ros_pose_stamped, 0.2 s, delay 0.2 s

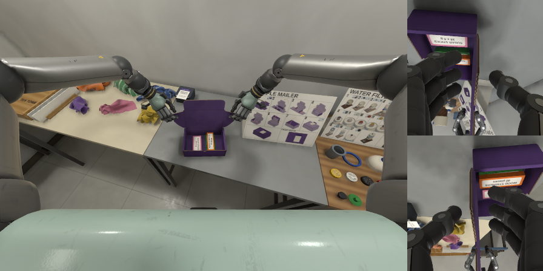R 627 -159 1018, -1 49 -87, -100 -2 0, 33, tips 0 -26 145, 23 24 147, 0 24 147, -23 24 146. L 620 162 1020, 1 -50 -87, 100 1 0, 33, tips 0 27 145, 23 -24 147, 0 -24 146, -23 -24 146. Base. Head 0 56. Camera 128 0 1552, 56 0 -83, 0 -100 0
right_pose: {position: {x: 0.6265, y: -0.1594, z: 1.0181}, orientation: {x: -0.692, y: 0.677, z: 0.182, w: 0.175}}
right_gripper: {position: 0.0326}
right_thumb: {thumb_x: 0.0000, thumb_y: -0.0260, thumb_z: 0.1448}
right_index: {index_x: 0.0230, index_y: 0.0241, index_z: 0.1465}
right_middle: {middle_x: 0.0000, middle_y: 0.0243, middle_z: 0.1465}
right_ring: {ring_x: -0.0230, ring_y: 0.0242, ring_z: 0.1464}
left_pose: {position: {x: 0.6204, y: 0.1624, z: 1.0198}, orientation: {x: 0.679, y: 0.687, z: -0.180, w: 0.185}}
left_gripper: {position: 0.0331}
left_thumb: {thumb_x: 0.0000, thumb_y: 0.0266, thumb_z: 0.1446}
left_index: {index_x: 0.0230, index_y: -0.0245, index_z: 0.1465}
left_middle: {middle_x: 0.0000, middle_y: -0.0242, middle_z: 0.1464}
left_ring: {ring_x: -0.0230, ring_y: -0.0241, ring_z: 0.1464}
base: {forward: 0.0000, left: 0.0000, turn_left: 0.000}
head: {pan: 0.003, tilt: 0.976}

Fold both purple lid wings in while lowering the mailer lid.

right_pose: {position: {x: 0.6288, y: -0.1525, z: 1.0043}, orientation: {x: -0.691, y: 0.677, z: 0.184, w: 0.173}}
right_gripper: {position: 0.0242}
right_thumb: {thumb_x: 0.0000, thumb_y: -0.0207, thumb_z: 0.1445}
right_index: {index_x: 0.0230, index_y: 0.0195, index_z: 0.1464}
right_middle: {middle_x: 0.0000, middle_y: 0.0198, middle_z: 0.1464}
right_ring: {ring_x: -0.0230, ring_y: 0.0196, ring_z: 0.1463}
left_pose: {position: {x: 0.6194, y: 0.1556, z: 1.0061}, orientation: {x: 0.678, y: 0.688, z: -0.182, w: 0.183}}
left_gripper: {position: 0.0211}
left_thumb: {thumb_x: 0.0000, thumb_y: 0.0206, thumb_z: 0.1445}
left_index: {index_x: 0.0230, index_y: -0.0170, index_z: 0.1465}
left_middle: {middle_x: 0.0000, middle_y: -0.0167, middle_z: 0.1464}
left_ring: {ring_x: -0.0230, ring_y: -0.0166, ring_z: 0.1464}
